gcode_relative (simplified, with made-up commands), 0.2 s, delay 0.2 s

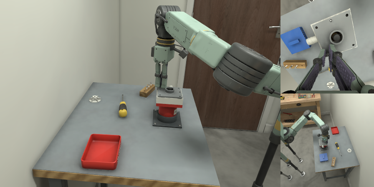R 634 -176 140, 1 1 -100, 51 86 1, 8. Base. Camera 804 616 473, -10 -90 -43, -99 9 4

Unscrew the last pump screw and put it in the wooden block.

G91 G1 X0.4 Y-2.4 Z0.6 A-0.1 B-0.4 C25.3 S5.7
